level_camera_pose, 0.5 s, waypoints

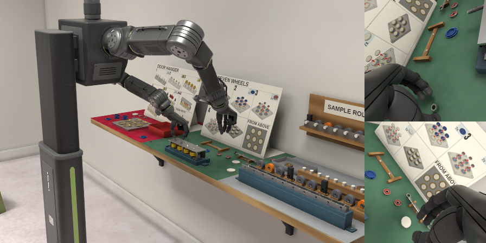R 163 489 1648, 0 100 0, 60 0 80, 16, tips 12 25 104, 20 54 105, 5 54 106, -8 33 55, -18 33 50. L -11 613 1964, 0 100 1, -100 0 6, 29, tips 13 -18 105, 20 -59 106, 6 -60 105, -8 -34 55, -18 -33 50. Base. Camera 640, 0 27 96, 100 -1 0
R541622662500600500560500580016t500500500i500500500m500500500r500500500l500500500 L497653741500600501400500506029t500500500i500500500m500500500r500500500l500500500 B500500500

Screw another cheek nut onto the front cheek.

L497657741500600500400500502011t500491500i500512499m500508500l500500499
